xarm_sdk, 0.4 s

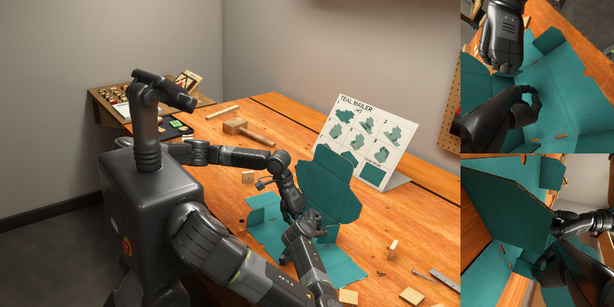R 532 -82 63, 86 -17 -49, 20 98 2, 0, tips 14 44 123, 16 54 125, 6 45 63, -10 43 56, -22 42 51. L 499 67 35, 10 35 -93, -21 92 32, 0, tips 33 -78 94, 29 -112 121, 6 -40 64, -10 -38 58, -22 -38 54. Base. Camera -318 -867 934, 47 75 -46, 85 -53 0
right.set_servo_cartesian([532.2, -82.3, 63.4, 177.8, 60.8, 166.3])
right.set_gripper_position(0)
right.move_thumb(14.1, 43.5, 123.1)
right.move_index(16.3, 54.4, 125.2)
right.move_middle(6.4, 45.1, 63.0)
right.move_ring(-10.4, 42.5, 56.0)
right.move_little(-21.9, 41.5, 51.2)
left.set_servo_cartesian([499.3, 67.0, 34.9, 160.9, 9.3, -170.4])
left.set_gripper_position(0)
left.move_thumb(33.1, -78.1, 94.5)
left.move_index(28.8, -112.1, 120.5)
left.move_middle(5.5, -40.0, 63.7)
left.move_ring(-9.8, -38.0, 58.3)
left.move_little(-22.1, -37.6, 54.3)
base.move(0.0, 0.0, 0.0)

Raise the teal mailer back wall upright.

right.set_servo_cartesian([523.5, -83.2, 48.2, 179.3, 59.8, 167.2])
right.set_gripper_position(4)
right.move_thumb(20.6, 77.1, 103.4)
right.move_index(24.3, 19.1, 103.1)
right.move_middle(6.4, 44.5, 63.0)
right.move_ring(-10.6, 42.8, 55.6)
right.move_little(-21.4, 40.9, 51.3)
left.set_servo_cartesian([500.2, 70.1, 30.1, 159.5, 9.4, -170.2])
left.move_thumb(33.3, -78.9, 94.3)
left.move_index(26.6, -106.9, 122.6)
left.move_middle(5.5, -40.1, 63.6)
left.move_ring(-9.8, -37.3, 59.0)
left.move_little(-21.9, -37.4, 54.2)
base.move(0.1, 0.2, 0.0)
